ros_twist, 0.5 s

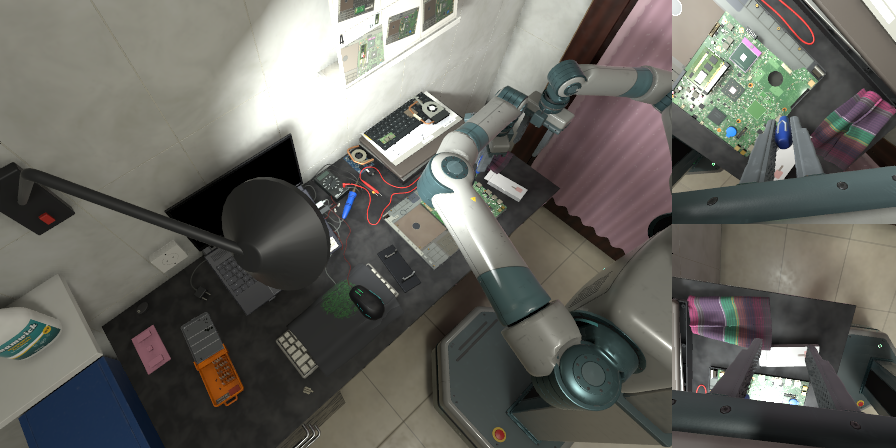R 497 -349 148, 0 0 -100, -100 1 0, 61. L 554 -212 117, 1 0 -100, 76 -66 1, 19. Base. Camera 252 577 1131, 39 -27 -88, -65 -76 -5

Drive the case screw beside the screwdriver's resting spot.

right_twist: {linear: {x: 0.000, y: 0.000, z: 0.000}, angular: {x: 0.00, y: 0.00, z: 0.00}}
right_gripper: {position: 0.061}
left_twist: {linear: {x: 0.005, y: -0.004, z: 0.000}, angular: {x: -0.01, y: 0.00, z: -2.13}}
left_gripper: {position: 0.000}
cmd_vel: {linear: {x: 0.000, y: 0.000}, angular: {z: 0.000}}
